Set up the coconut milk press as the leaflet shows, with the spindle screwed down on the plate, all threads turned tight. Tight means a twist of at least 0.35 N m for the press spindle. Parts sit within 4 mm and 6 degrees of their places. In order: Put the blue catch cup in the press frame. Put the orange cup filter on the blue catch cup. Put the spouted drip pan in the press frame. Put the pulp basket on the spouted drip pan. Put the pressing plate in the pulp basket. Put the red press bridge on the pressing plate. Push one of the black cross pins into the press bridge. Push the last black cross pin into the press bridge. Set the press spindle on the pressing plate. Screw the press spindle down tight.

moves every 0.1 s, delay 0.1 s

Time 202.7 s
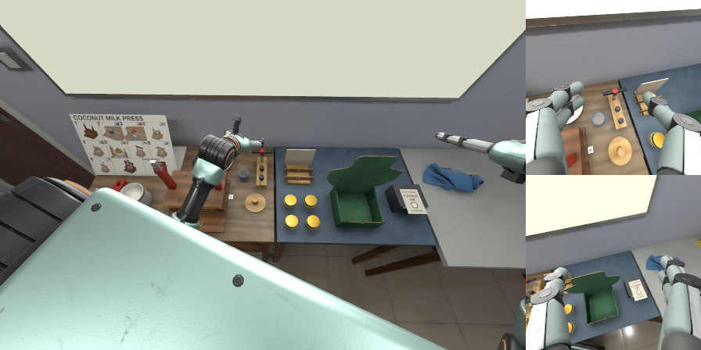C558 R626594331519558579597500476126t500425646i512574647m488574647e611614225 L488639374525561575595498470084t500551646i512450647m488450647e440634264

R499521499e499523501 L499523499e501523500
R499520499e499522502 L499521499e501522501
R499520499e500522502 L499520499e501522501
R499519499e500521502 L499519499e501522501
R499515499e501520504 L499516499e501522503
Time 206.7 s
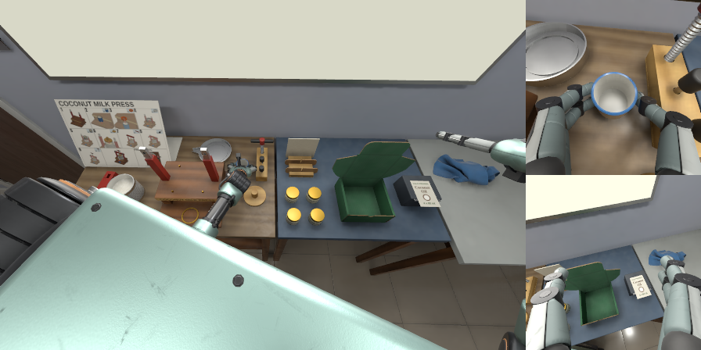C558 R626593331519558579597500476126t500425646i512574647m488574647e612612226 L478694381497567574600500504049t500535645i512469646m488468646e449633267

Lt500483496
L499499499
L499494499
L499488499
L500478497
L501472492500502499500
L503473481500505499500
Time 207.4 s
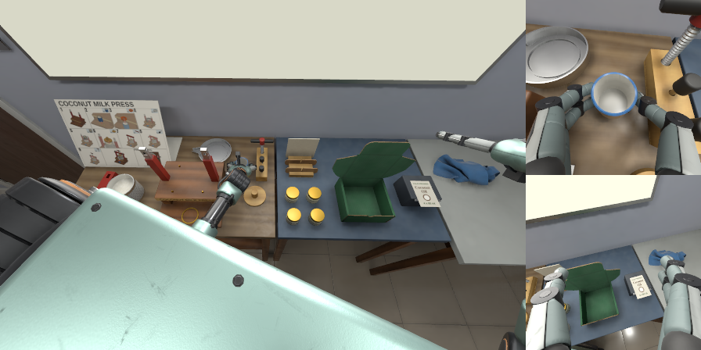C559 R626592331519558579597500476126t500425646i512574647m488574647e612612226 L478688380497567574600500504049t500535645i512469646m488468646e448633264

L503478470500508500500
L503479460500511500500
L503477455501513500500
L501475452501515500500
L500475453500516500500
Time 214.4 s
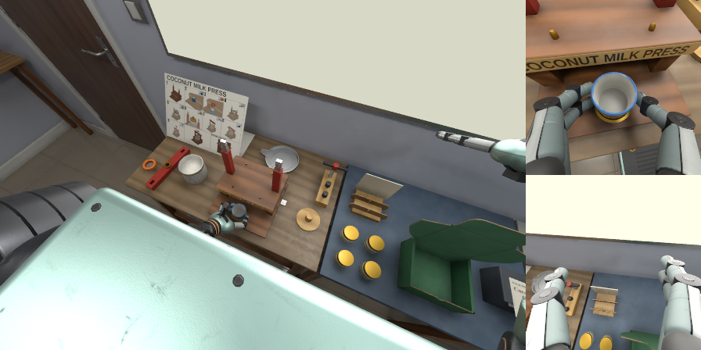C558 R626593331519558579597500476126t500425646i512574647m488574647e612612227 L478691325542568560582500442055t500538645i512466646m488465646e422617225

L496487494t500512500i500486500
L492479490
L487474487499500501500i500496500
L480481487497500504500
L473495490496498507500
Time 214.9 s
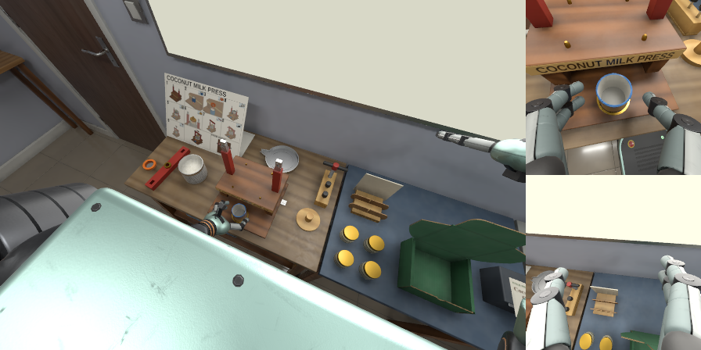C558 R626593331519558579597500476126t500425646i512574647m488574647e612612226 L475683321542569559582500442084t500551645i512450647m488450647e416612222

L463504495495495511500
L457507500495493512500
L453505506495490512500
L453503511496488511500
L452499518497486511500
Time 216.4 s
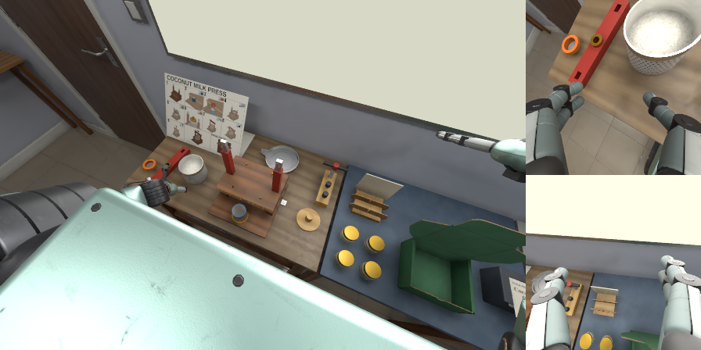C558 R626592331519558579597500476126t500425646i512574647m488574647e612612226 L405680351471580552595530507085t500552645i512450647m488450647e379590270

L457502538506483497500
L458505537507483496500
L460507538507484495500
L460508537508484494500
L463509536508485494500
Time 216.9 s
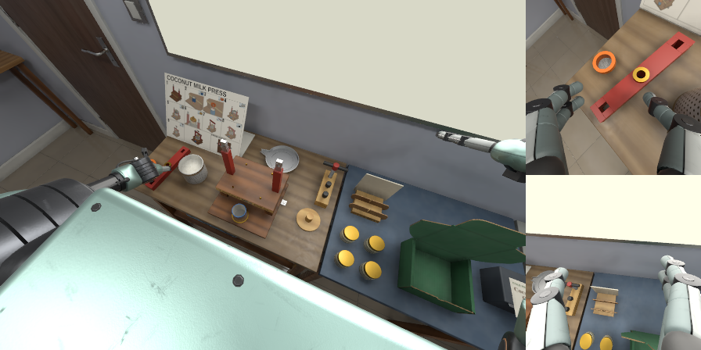C558 R626592331519558579597500476126t500425646i512574647m488574647e612612226 L383682371461577550590521537085t500552645i512450647m488450647e384597278

L469513531507488495500
L477517525505492496500
L487518515503496498500
L495515507
L499508502
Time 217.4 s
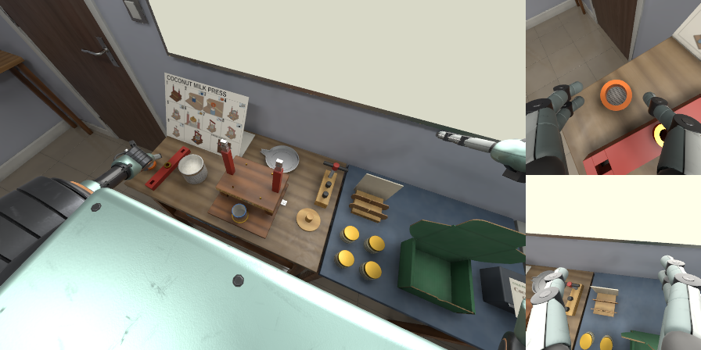C559 R626592331519558579597500476126t500425646i512574647m488574647e612612226 L370689384459576550584511553085t500552645i512450647m488450647e394606285

L500502500
hold
hold
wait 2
L500498499
L500497499
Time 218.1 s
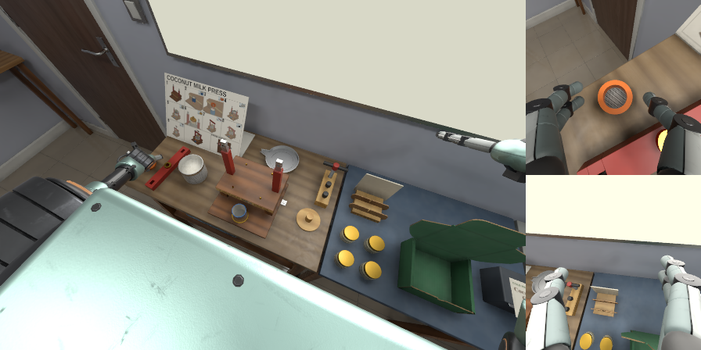C559 R626592331519558579597500476126t500425646i512574647m488574647e612612226 L370692385459576551584511553085t500552645i512450647m488450647e396608286

hold
hold
hold
L499506502t500489500i500508500m500509500
L498513505t500486500i500512500m500512500
L498514505i500512500m500512500
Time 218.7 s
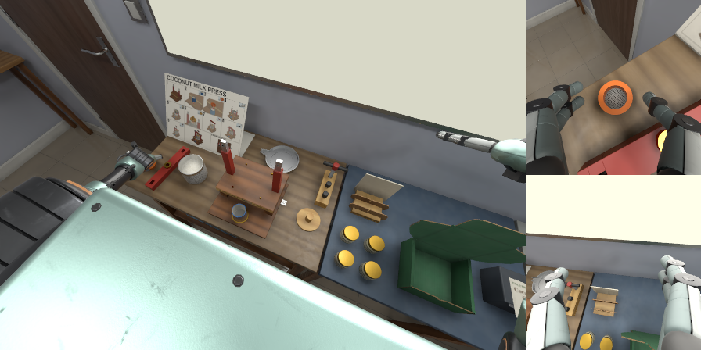C558 R626592331519558579597500476126t500425646i512574647m488574647e612612226 L370692385458576551584511553082t500550645i512451647m488451647e397609286

L499510503i500512500m500512500
L499504501t500493500i500512500m500512500
Lt500489500i500512500m500512500
Lt500496500i500505500m500499500
Lt500502500i500506500m500499500
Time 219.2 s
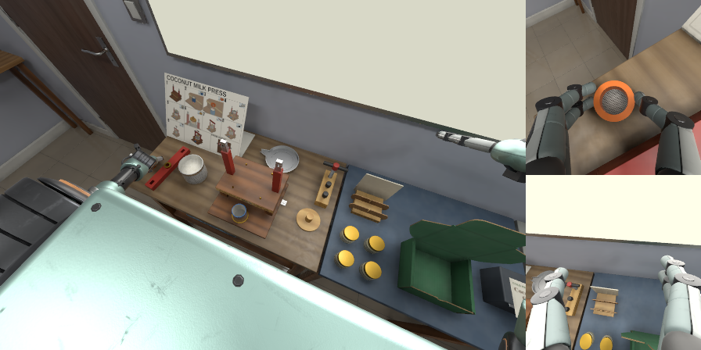C559 R626592331519558579597500476126t500425646i512574647m488574647e612612226 L369697387459576551584511553051t500536646i512470647m488467647e402612290

Lt500495499i500503499m500507499
Lt500489498i500507498m500512498
L500499499t500484496i500509497m500515497
hold
Lt500485497i500509498m500516497
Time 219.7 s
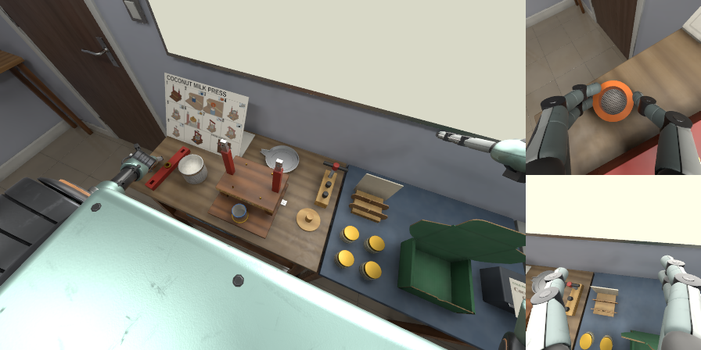C559 R626592331519558579597500476126t500425646i512574647m488574647e612612226 L369697387458576551584511553047t500534645i512475646m488466647e402612290

hold
hold
L500495499
L500490499
L500483499
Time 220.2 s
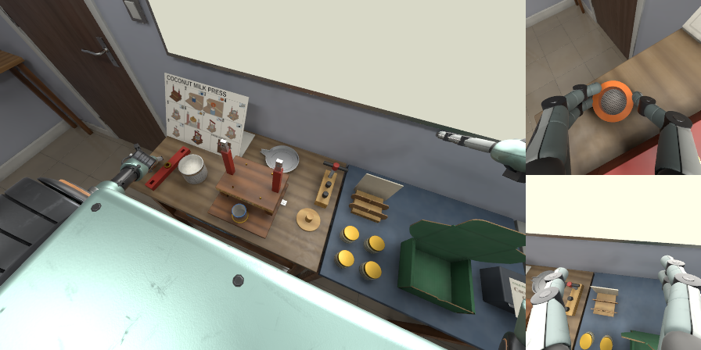C559 R626592331519558579597500476126t500425646i512574647m488574647e612612226 L369697387459576550584511553046t500534645i512475646m488466647e401611289

L500479499
L500481499
L500487499
L501493499
hold
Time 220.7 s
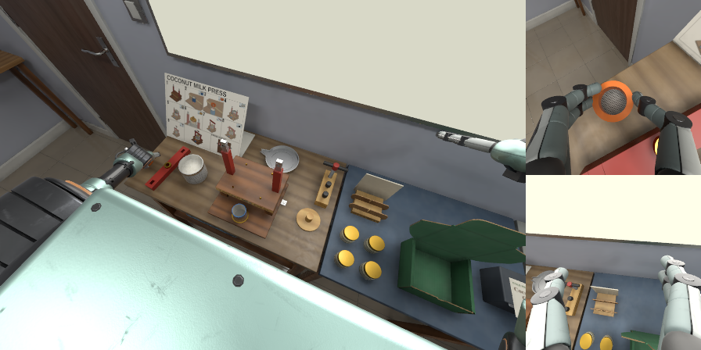C558 R626592331519558579597500476126t500425646i512574647m488574647e612612226 L369689387459576551584511553046t500534645i512475646m488466647e395607287

hold
hold
L507494499501502500500
L514489498501505500500
L522483496500508501500
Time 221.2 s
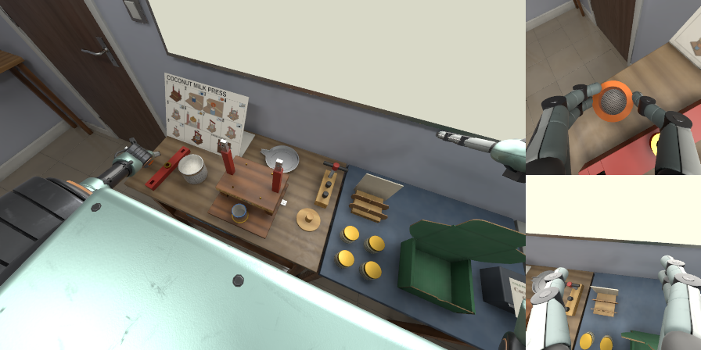C559 R626592331519558579597500476126t500425646i512574647m488574647e612612226 L371687387459575552585511551046t500534645i512475646m488466647e394606286

L528480495500510501500
L536476493500513500500
L542474491500515499500
L546474489499516500500
L547476487499516500500
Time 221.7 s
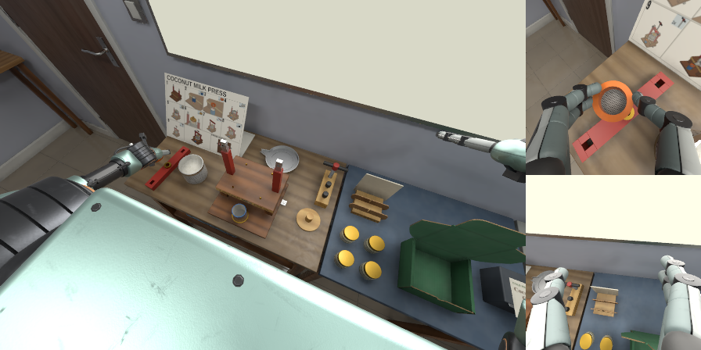C558 R626592331519558579597500476126t500425646i512574647m488574647e612612226 L391675384473575560595511529046t500534645i512475646m488466647e384595281

L549478485500516500500
L548481484500516500500
L549483482500517500500
L549485480499517500500
L547489478499516499500
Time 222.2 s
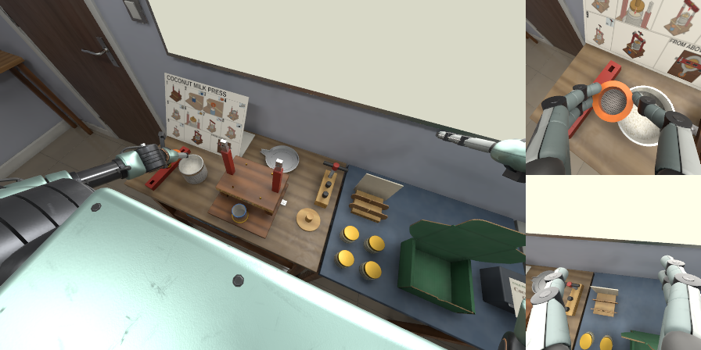C558 R626592331519558579597500476126t500425646i512574647m488574647e612612226 L417666376490576565599512501046t500534645i512475646m488466647e379586281

L548491476500515499500
L547495474500515500500
L548496473500515500500
L546498472500515500500
L545500471500514500500
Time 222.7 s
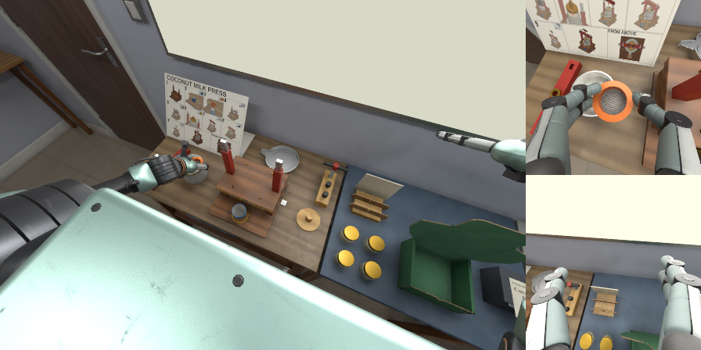C558 R626592331519558579597500476126t500425646i512574647m488574647e612612226 L439664364506576565597512477046t500534645i512475646m488466647e381593274

L545501469499514500500
L543502467499513500500
L541504466500512499500
L538506465500511499500
L536507463500511500500
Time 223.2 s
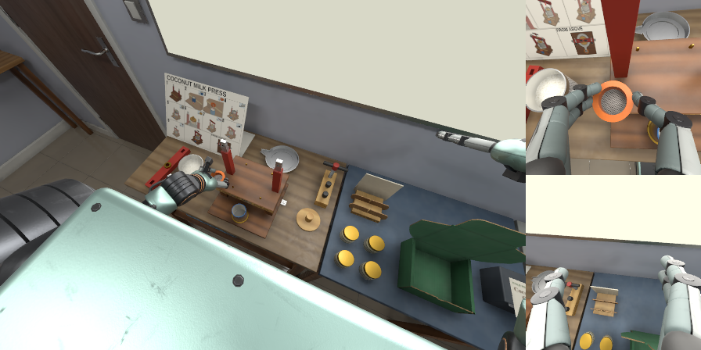C558 R626592331519558579597500476126t500425646i512574647m488574647e612612226 L462665349521576562589511456046t500534645i512475646m488466647e396612255

L533508462500510500500
L529510462500508500500
L525512462499506500500
L518517468499504500500
L511521478500503500500
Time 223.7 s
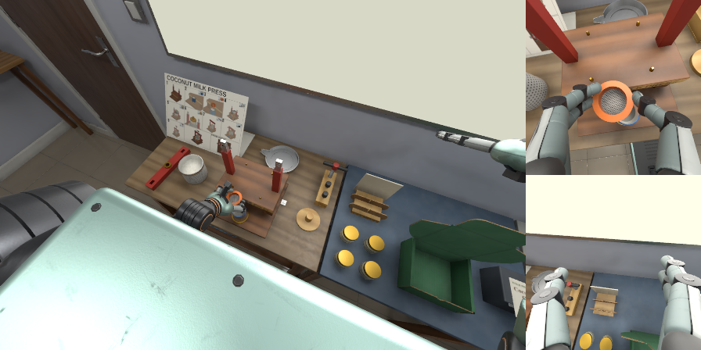C558 R626592331519558579597500476126t500425646i512574647m488574647e612612227 L477670330529577558582512444046t500534645i512475646m488466647e422619228

L504521488
L500517495
L499510499
hold
hold
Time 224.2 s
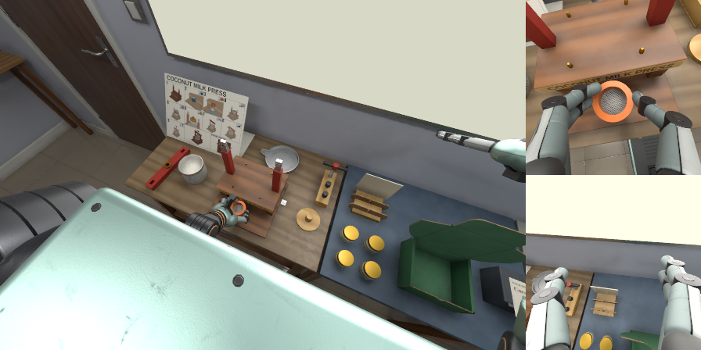C558 R626593331519558579597500476126t500425646i512574647m488574647e612612226 L479679326530576557581512442046t500534645i512475646m488466647e431618221

hold
L499500500
L499503500
L499505500501500500500
L499506500
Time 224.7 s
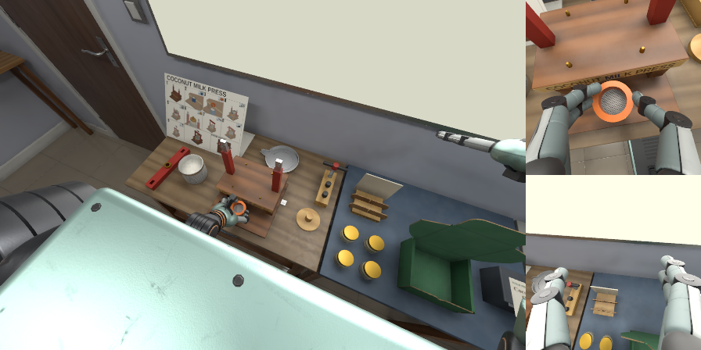C558 R626593331519558579597500476126t500425646i512574647m488574647e612612227 L479680326530576557581512442046t500534645i512475646m488466647e430618221

L499506499
L499506499
L499505499
L499504499
hold
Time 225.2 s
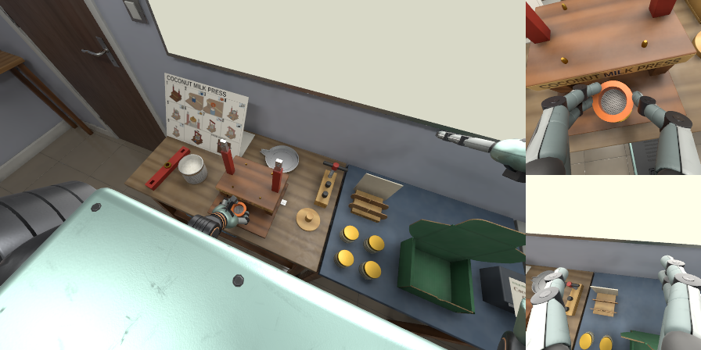C558 R626593331519558579597500476126t500425646i512574647m488574647e612612227 L479683326530576558581513442046t500534645i512475646m488466647e431618222

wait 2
Lt500493499i500505499m500508499
L499499499t500499500i500499500m500501500
Lt500501500i500498500m500499500
Lt500503500i500497500m500497500
Lt500504500i500496500m500497500
L499498499t500508500i500488500m500493500
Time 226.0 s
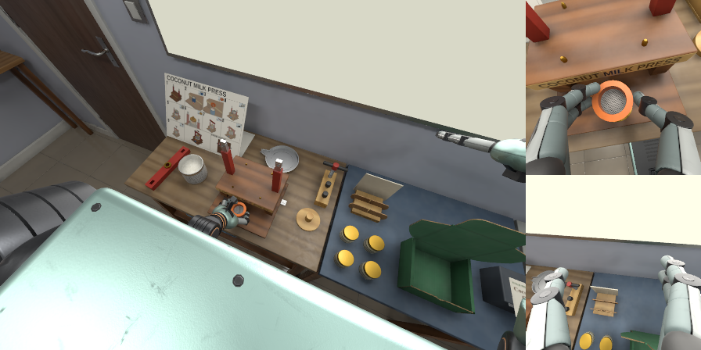C558 R626593331519558579597500476126t500425646i512574647m488574647e612612227 L479683326530576558581512442052t500537645i512473647m488463647e431618222

L498493498t500508500i500484500m500492500
L497488496500502500500m500495499
L496485495499506501500
L496485496498510503500
L497488500497513504500
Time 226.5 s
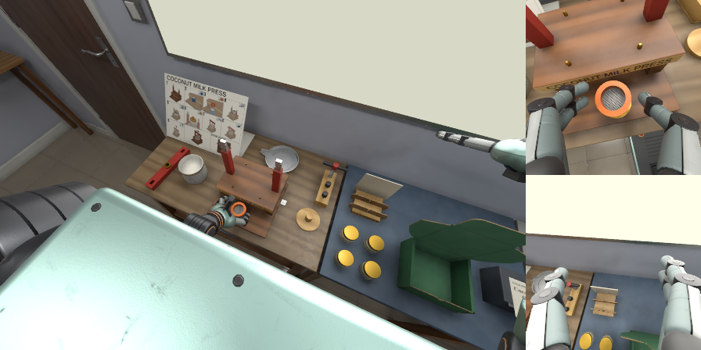C558 R626593331519558579597500476126t500425646i512574647m488574647e612612227 L478678325532577556577513438070t500544645i512457647m488457646e427617221

L498490502497516505500
L499489504497518506500
L499486504497519506500
L499481505497519506500
L498477504497518506500
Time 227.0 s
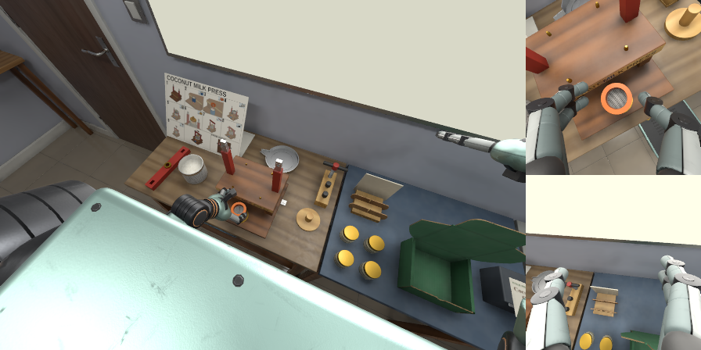C558 R626593331519558579597500476126t500425646i512574647m488574647e612612226 L478672326538583541554515417071t500544645i512457647m488456646e414618233

L498472505497518506500
L498468505497518506500
L498467505497517505500
L498468504497515505500
L498474503498511504500
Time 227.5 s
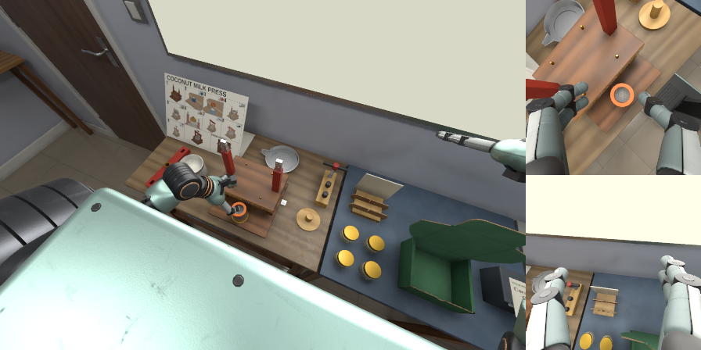C558 R626592331519558579597500476126t500425646i512574647m488574647e612612226 L477656328539589522522515403071t500544645i512457647m488456646e396613261

L499481502499507502500
hold
L500496499500502500500
L500499499
hold
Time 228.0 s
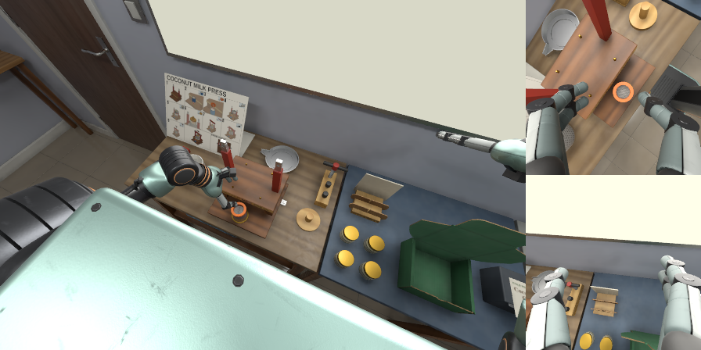C558 R626592331519558579597500476126t500425646i512574647m488574647e612612226 L477651328539590519514514402071t500544645i512457647m488456646e393609268

hold
hold
hold
L499500499
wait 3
B501502496
B502508484
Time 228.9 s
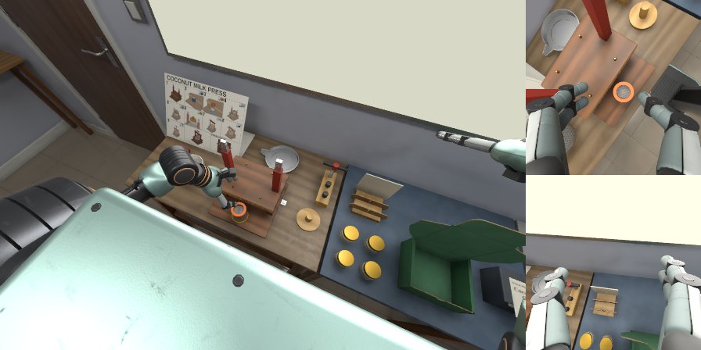C558 R626592331519558579597500476126t500425646i512574647m488574647e612612226 L477652329539590519514514402071t500544645i512457647m488456646e393609268

B505516468
B508523452
B511529440
B512534430
B512535428
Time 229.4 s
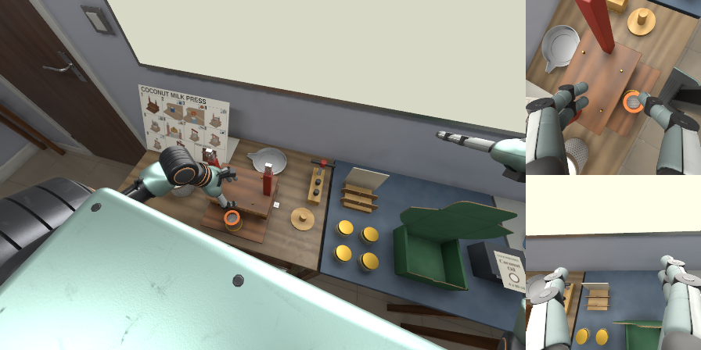C558 R626592331519558579597500476126t500425646i512574647m488574647e612612227 L477652329539590519514514402071t500544645i512457647m488456646e393609269

B512533430
B511530436
B509524448
B506518462
B503509479
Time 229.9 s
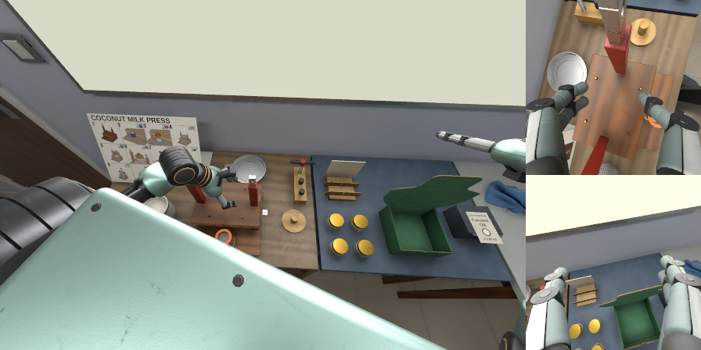C559 R626592331519558579597500476126t500425646i512574647m488574647e613612226 L477652328539590519514514402071t500544645i512457647m488456646e393609268

hold
hold
hold
hold
hold
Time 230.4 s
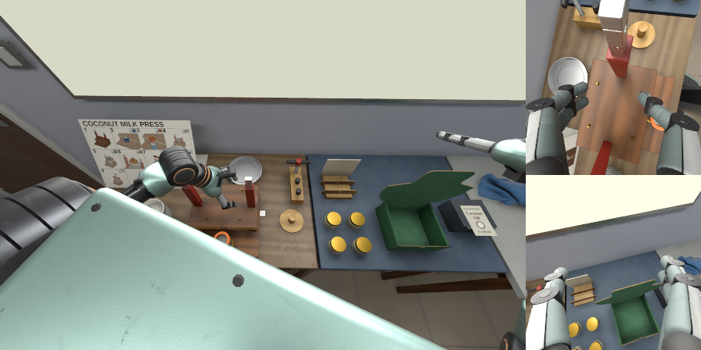C558 R626592331519558579597500476126t500425646i512574647m488574647e612612227 L477651329539590519514514402071t500544645i512457647m488456646e392609269

hold
hold
hold
hold
L500500503500501501500t500505500i500495500m500495500
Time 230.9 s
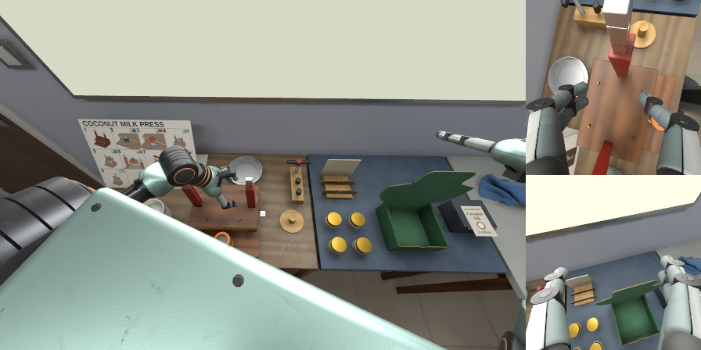C558 R626592331519558579597500476126t500425646i512574647m488574647e612612226 L477652329539590519514514402071t500544645i512457647m488456646e393609268

L501501508499503502500t500513500i500486500m500487500
L502502513499504503500t500520500i500479500m500479500
L503503516498505503500t500526500i500475500m500475500
L504504519498507504500t500517500m500483500
L504505522498508505500i500490500m500490500
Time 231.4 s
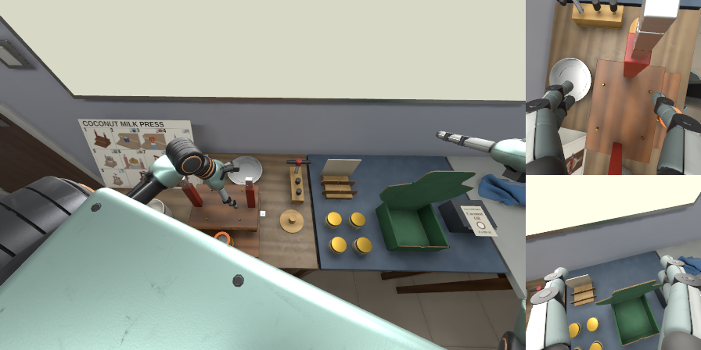C558 R626592331519558579597500476126t500425646i512574647m488574647e612612226 L478653336536593513506512401126t500572646i512429647m488429647e404618272

L505506525498509506500t500504499i500497500m500497500
L505508528498509506500t500502500
L506509529498510506500
L505510530499510507500
L505511530499510507500
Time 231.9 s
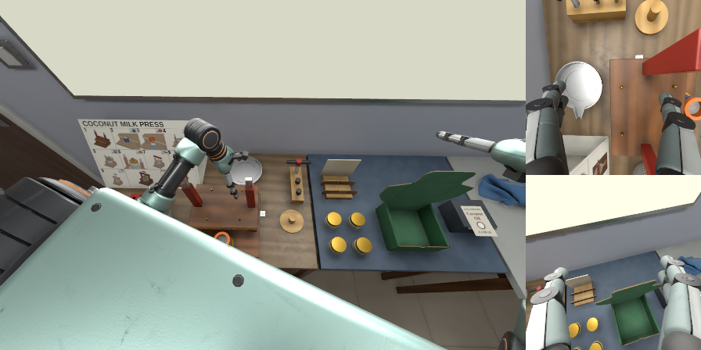C558 R626592331519558579597500476126t500425646i512574647m488574647e612612226 L481658350527596504488508401126t500575646i512426647m488426647e425627283

L505512529499510507500
L505514529500510507500
L505516530501511507500
L504519527502511507500
L502521526502511506500
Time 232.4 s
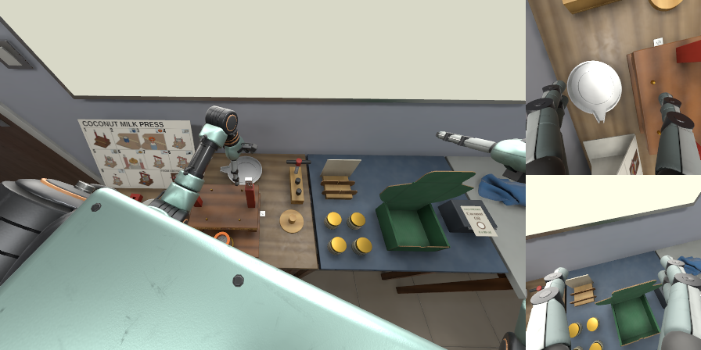C559 R626592331519558579597500476126t500425646i512574647m488574647e612612226 L483667365515599499468504405126t500575646i512426647m488426647e443627295

L500523523502511505500
L498524522501512505500
L496526518501512504500
L495526515500512503500
L494529509499510502500
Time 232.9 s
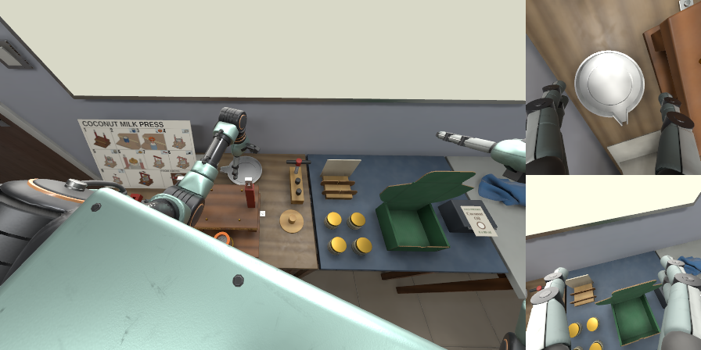C559 R626592331519558579597500476126t500425646i512574647m488574647e612612226 L482679375508600498451502413126t500575646i512426647m488426647e449624301

L494529505499507501500
L496525501500504501500
L498516500
L500508498
hold
